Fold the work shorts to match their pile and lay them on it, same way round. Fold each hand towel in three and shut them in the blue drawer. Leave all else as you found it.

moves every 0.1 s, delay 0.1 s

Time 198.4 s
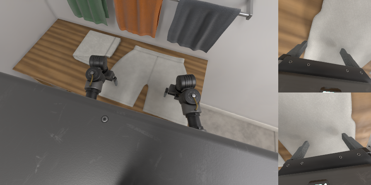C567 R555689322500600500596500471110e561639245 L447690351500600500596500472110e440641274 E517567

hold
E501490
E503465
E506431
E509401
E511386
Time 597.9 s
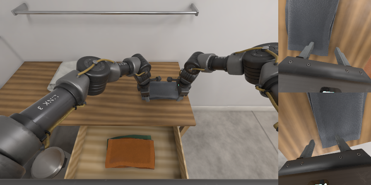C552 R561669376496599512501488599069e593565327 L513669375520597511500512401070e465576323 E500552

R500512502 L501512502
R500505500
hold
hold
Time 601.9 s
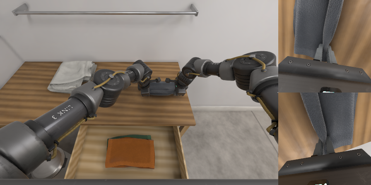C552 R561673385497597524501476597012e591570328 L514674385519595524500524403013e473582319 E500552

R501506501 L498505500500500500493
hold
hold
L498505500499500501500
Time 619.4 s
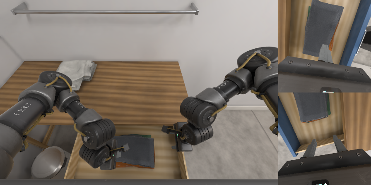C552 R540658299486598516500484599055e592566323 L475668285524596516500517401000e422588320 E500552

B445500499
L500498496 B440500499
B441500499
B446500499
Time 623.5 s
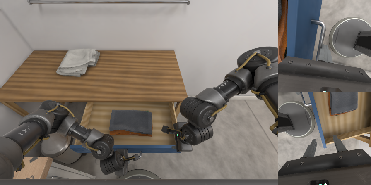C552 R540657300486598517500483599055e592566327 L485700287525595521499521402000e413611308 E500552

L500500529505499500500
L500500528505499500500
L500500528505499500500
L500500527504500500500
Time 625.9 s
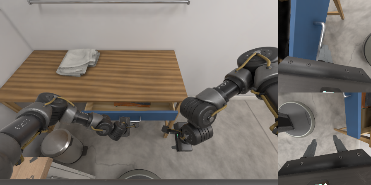C552 R540657300486598517500483599055e593566327 L485701344525579555499557418000e414605313 E500552

L500500526504500500500
L500499523
L500499518502499500500
L500499512
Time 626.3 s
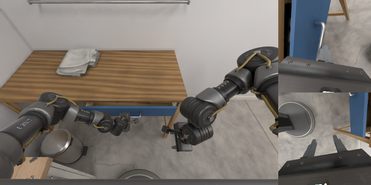C552 R540657300486598517500483599055e592566327 L485701352525577559499561421000e416605313 E500552

hold
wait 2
L500499504
L500499505
L500499507
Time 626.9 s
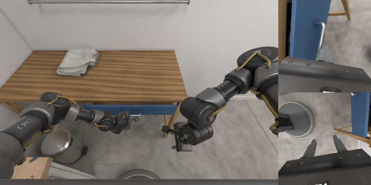C552 R540657300486598517500483599055e592566327 L485701353525577559500561421000e416605314 E500552

L500499508
L500499508
L500499508
L500499508
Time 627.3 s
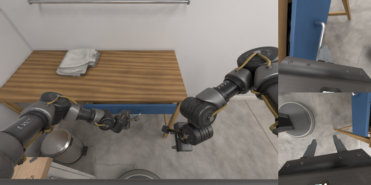C552 R540657300486598517500483599055e592566327 L485701355525577559500561421000e416605314 E500552

L500499508
L500499507
L500499507
L500499508
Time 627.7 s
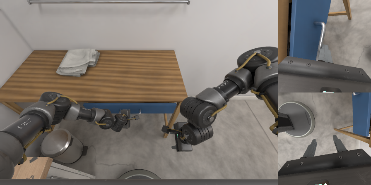C552 R540657300486598517500483599055e592566327 L485701356525577559500561421000e417605314 E500552

L500499508
L500499508
L500499507
L500499508
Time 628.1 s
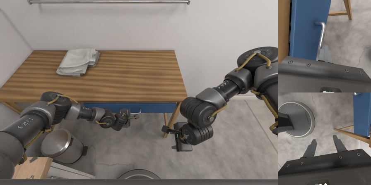C552 R540657300486598517500483599055e592566327 L485701358525577559500561421000e417604314 E500552

L500499507
L500499507
L500499507e504497503
L500499508
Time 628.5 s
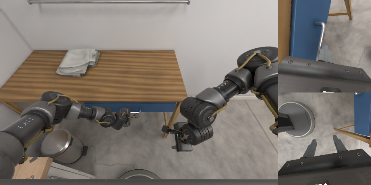C552 R540657300486598517500483599055e592566327 L485701359525577559500561421000e418604314 E500552

L500499508
L500499507
L500499506
L500499507
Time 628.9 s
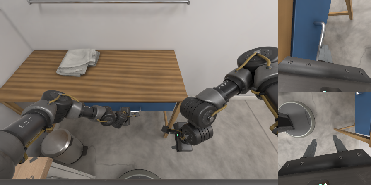C552 R540657300486598517500483599055e592566327 L485701361525577559500561421000e419604315 E500552

L500499507
L500499507
L500499508
L500499509
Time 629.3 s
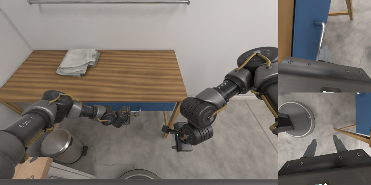C552 R540657300486598517500483599055e592566327 L485701362525577559500561421000e419604315 E500552

L500499510
L500500501
hold
hold
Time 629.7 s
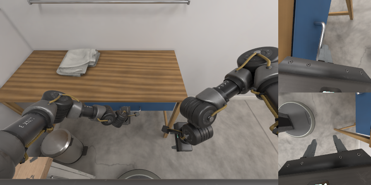C552 R540657300486598517500483599055e592566327 L485701361525576559500561421000e419604314 E500552

hold
hold
hold
L500497492
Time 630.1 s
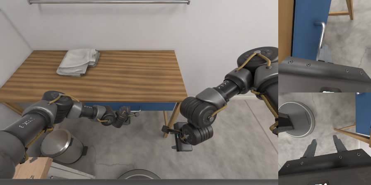C552 R540657300486598517500483599055e592566327 L485701362525576560500562421000e419604315 E500552

L500496483499500500500
L498494471498500500500
L496492465497500501510
L494488464494500501500e482493500
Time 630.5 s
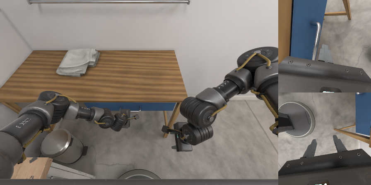C552 R540657300486598517500483599055e592566327 L484699352524578558500560420003e414604314 E500552

L491485466492500501516e480490501
L487480470490500500500e476487501
L484477471490500501511e475486500
L483474472489499501500e476484500
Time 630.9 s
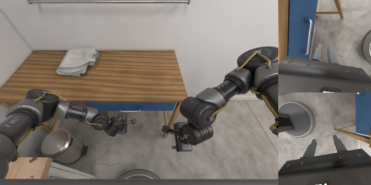C552 R540657300486598517500483599055e592566327 L480691339524584548499550413030e405599314 E500552

L483473471489499501508e480484501
L484473473490499501500e483483503
L484473474492500501509
L485473475492500501500
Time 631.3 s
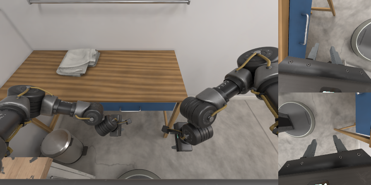C552 R540657300486598517500483599055e592566327 L473681328523590537500538408047e398593314 E500552

L485472474492500501508
L485472475492499501500
L485472476493499501505
L488476481494500501500
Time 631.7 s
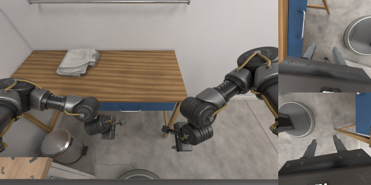C552 R540657300486598517500483599055e592566327 L468669318522593528500529404060e394585316 E500552

L491482486495500501500
L495491492
L498497497
hold
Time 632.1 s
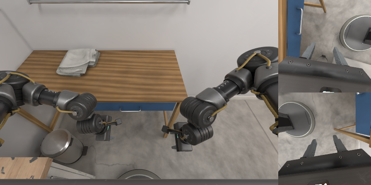C552 R540657300486598517500483599055e592566327 L465665314521595524500525403060e394581318 E500552

hold
hold
hold
hold
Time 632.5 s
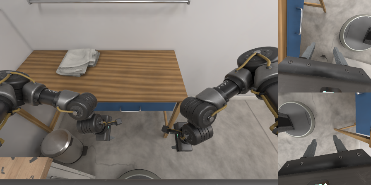C552 R540657300486598517500483599055e592566327 L465665314521595524500525403060e394580318 E500552

hold
hold
hold
hold
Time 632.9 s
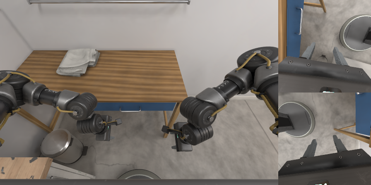C552 R540657300486598517500483599055e592566327 L465665314521595524500525403060e394580318 E500552

done
